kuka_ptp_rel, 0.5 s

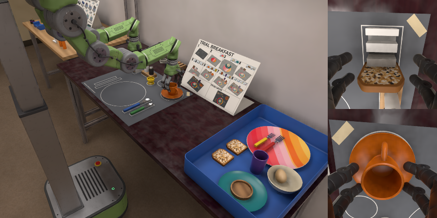R joints -9 28 19 47 38 -115 -144, 609 -113 55, 0 0 -100, -98 -19 0, 66, tips 19 -43 147, 18 40 146, -18 40 146, -18 -40 147. L joints 9 16 36 44 141 117 -43, 584 278 64, 0 0 -100, 100 10 0, 91, tips 18 54 146, 18 -54 147, -18 -54 147, -18 54 146. Torso joints 778. Base. Camera -127 -1118 823, 45 66 -60, 83 -56 0

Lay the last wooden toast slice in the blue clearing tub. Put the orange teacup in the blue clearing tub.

R: PTP_REL {A1 0.00, A2 0.06, A3 -0.04, A4 -0.06, A5 -0.02, A6 0.04, A7 -0.02}
R: GRIP(67.8)
R: SET_thumb({thumb_x 0.0, thumb_y -1.2, thumb_z 1.0})
R: SET_index({index_x 0.0, index_y 7.1, index_z 1.2})
R: SET_middle({middle_x 0.0, middle_y 7.1, middle_z 1.3})
R: SET_ring({ring_x 0.0, ring_y -6.7, ring_z 0.9})
L: PTP_REL {A1 0.00, A2 0.06, A3 -0.04, A4 -0.06, A5 0.01, A6 -0.03, A7 0.02}
L: GRIP(89.8)
L: SET_thumb({thumb_x 0.0, thumb_y -4.1, thumb_z 0.0})
L: SET_index({index_x 0.0, index_y 2.3, index_z 0.0})
L: SET_middle({middle_x 0.0, middle_y 3.3, middle_z 0.0})
L: SET_ring({ring_x 0.0, ring_y -3.8, ring_z 0.0})
